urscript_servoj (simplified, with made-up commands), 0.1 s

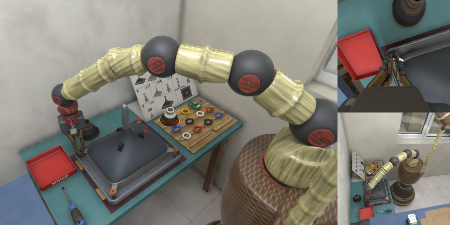R joints -21 61 17 47 0 54 47, 768 289 69, 0 0 -100, -43 -90 0, 8. Torso joints 227. Base. Camera 81 609 834, 45 -63 -63, -79 -61 5
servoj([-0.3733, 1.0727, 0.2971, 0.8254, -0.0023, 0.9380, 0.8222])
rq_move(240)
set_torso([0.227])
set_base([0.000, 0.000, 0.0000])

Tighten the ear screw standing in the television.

servoj([-0.3741, 1.0764, 0.2929, 0.8198, 0.0039, 0.9399, 1.3601])
rq_move(255)
set_base([0.000, 0.000, 0.0001])
